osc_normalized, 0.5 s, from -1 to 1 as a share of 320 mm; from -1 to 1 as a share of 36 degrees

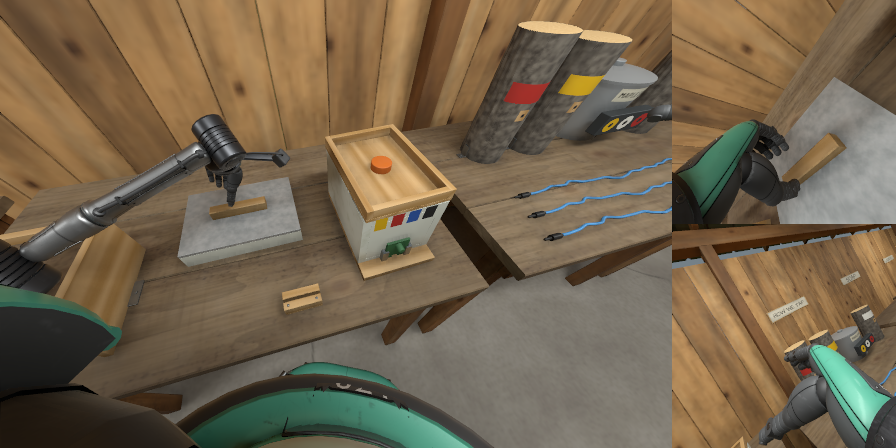R 446 -319 401, 65 74 -20, 75 -57 34, 96, tips 15 -12 123, 21 106 124, 4 106 125, -13 107 122, -28 104 102. L 462 342 116, -15 31 -94, -90 -44 0, 45, tips 15 -17 124, 21 -76 125, 4 -77 125, -12 -78 122, -28 -80 109. Base. Head 10 47. Camera 109 14 497, 61 12 -78, 17 -99 -1

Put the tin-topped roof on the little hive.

[0.000, 0.000, 0.000, 0.000, 0.000, 0.000, -1.00, 0.000, 0.000, 0.000, 0.000, 0.000, 0.000, 0.000, 0.000, 0.000, 0.000, 0.000, 0.000, 0.000, 0.000, 0.000, -0.001, -0.015, -0.105, -0.002, 0.016, -0.016, 0.14, 0.000, -0.011, 0.000, 0.000, 0.010, 0.000, 0.000, 0.006, 0.000, 0.000, 0.009, 0.000, 0.000, 0.009, 0.000, 0.000, 0.000, 0.000, 0.000, 0.000]
